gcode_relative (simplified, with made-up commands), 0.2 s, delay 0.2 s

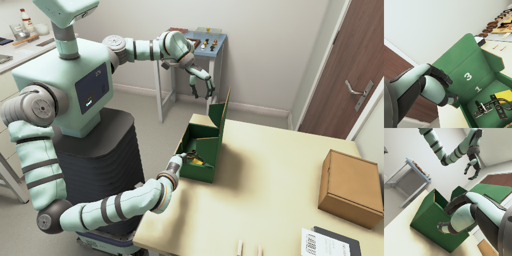R 478 -141 79, 8 59 -81, 11 80 59, 29, tips 12 19 104, 17 60 105, 3 62 105. L 505 48 258, 12 -15 -98, -99 4 -13, 25, tips 12 -20 104, 18 -58 105, 3 -58 105. Base. Camera 643 -631 677, -19 75 -63, 97 25 1

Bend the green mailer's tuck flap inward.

T1 G91 G1 X0.2 Y-0.4 Z-0.2 A0.0 B0.0 C0.0 S30.0
T1 M100 (middle) -0.1 -1.8 -0.3
T2 G91 G1 X37.6 Y-4.0 Z13.4 A-4.7 B-1.6 C2.3 S25.4
